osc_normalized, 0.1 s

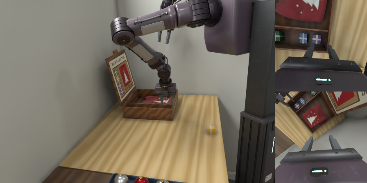R 574 42 421, 12 13 -98, 95 26 15, 56. L 344 190 105, 21 -19 -96, -69 -72 0, 47. Base. Camera -635 876 604, 84 -43 -33, -48 -88 -8

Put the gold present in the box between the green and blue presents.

[0.000, 0.000, 0.000, 0.000, 0.000, 0.000, -0.02, -0.122, -0.016, 0.003, -0.001, -0.002, 0.012, 0.15, 0.000, 0.000, 0.000]
